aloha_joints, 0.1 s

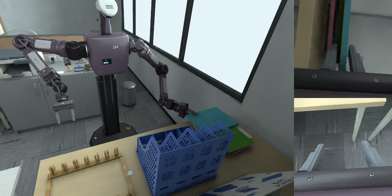R joints 70 119 -122 142 -1 -30 -102, 325 -362 96, 64 -4 -77, -6 -100 0, 70. L joints 15 48 -60 73 61 -21 -30, 584 462 53, 90 44 0, 0 0 100, 20. Torso joints 725. Base. Camera 1183 -281 728, -74 41 -53, 46 89 4
[0.255, 0.838, -1.048, 1.265, 1.064, -0.367, -0.521, 0.19, 1.226, 2.074, -2.128, 2.482, -0.020, -0.518, -1.779, 0.63, 0.725, 0.000, 0.000, 0.000]

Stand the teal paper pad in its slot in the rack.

[0.267, 0.832, -1.041, 1.247, 1.044, -0.362, -0.512, 0.19, 1.225, 2.075, -2.128, 2.482, -0.019, -0.517, -1.781, 0.63, 0.725, 0.000, 0.000, 0.000]
